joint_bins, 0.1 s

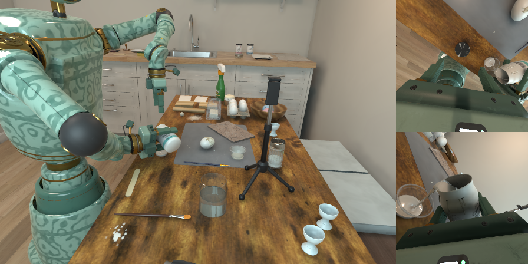R joints 80 30 -129 119 -27 -88 -107, 460 -25 87, 82 57 -5, 21 -22 95, 61. L joints 125 34 -119 131 117 -78 138, 375 131 151, 0 0 -100, 43 -90 0, 82. Torso joints 251. Camera 625 -832 482, -8 91 -41, 100 10 2

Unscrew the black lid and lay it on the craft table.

128 128 128 128 128 128 128 118 128 128 128 128 128 128 128 190 128
